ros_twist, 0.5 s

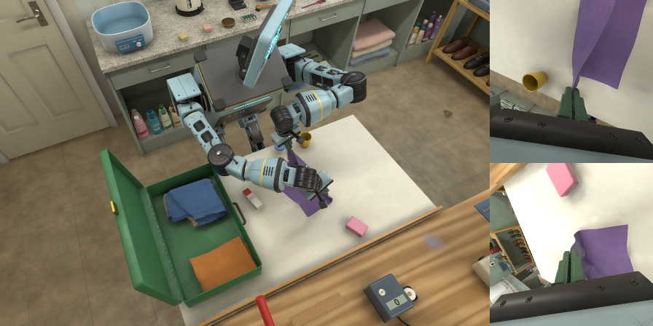R 626 98 123, -5 56 -83, 8 -82 -56, 2. L 376 79 123, -3 24 -97, 10 -96 -25, 2. Base. Camera 1115 -432 1240, -54 22 -81, 42 91 -3

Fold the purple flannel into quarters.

right_twist: {linear: {x: 0.005, y: -0.026, z: -0.060}, angular: {x: -0.08, y: -0.01, z: 0.09}}
right_gripper: {position: 0.000}
left_twist: {linear: {x: 0.004, y: -0.049, z: -0.062}, angular: {x: -0.04, y: 0.00, z: 0.09}}
left_gripper: {position: 0.000}
cmd_vel: {linear: {x: 0.000, y: 0.000}, angular: {z: 0.000}}
